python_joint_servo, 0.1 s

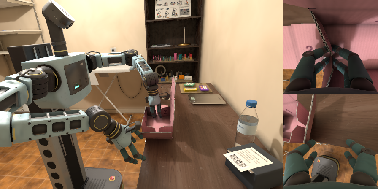R joints 72 87 -89 128 -104 41 -54, 449 -248 856, 45 38 -81, 20 -93 -32, 74, tips 18 -45 131, 19 45 131, -19 45 131, -19 -45 131. L joints 92 27 -107 92 -95 71 -23, 502 85 819, 12 0 -99, 1 -100 0, 0, tips 20 7 130, 19 -5 130, -19 -9 129, -19 5 129. Torso joints 632. Base. Camera 566 -741 1270, -16 92 -36, 99 15 -7
right.servo_j([1.260, 1.512, -1.558, 2.227, -1.807, 0.719, -0.937])
right.gripper.move(0.074)
right.move_thumb(0.018, -0.045, 0.131)
right.move_index(0.019, 0.045, 0.131)
right.move_middle(-0.019, 0.045, 0.131)
right.move_ring(-0.019, -0.045, 0.131)
left.servo_j([1.606, 0.478, -1.867, 1.614, -1.662, 1.238, -0.401])
left.gripper.move(0.000)
left.move_thumb(0.020, 0.007, 0.130)
left.move_index(0.019, -0.005, 0.130)
left.move_middle(-0.019, -0.009, 0.129)
left.move_ring(-0.019, 0.005, 0.129)
torso.move(0.632)
base.move(0.000, 0.000, 0.000)

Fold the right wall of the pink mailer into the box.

right.servo_j([1.324, 1.342, -1.487, 2.076, -1.510, 0.842, -1.033])
left.servo_j([1.587, 0.475, -1.880, 1.612, -1.681, 1.214, -0.391])
left.move_thumb(0.018, -0.017, 0.115)
left.move_index(0.019, 0.029, 0.104)
left.move_middle(-0.019, 0.029, 0.104)
left.move_ring(-0.019, -0.029, 0.104)
torso.move(0.631)
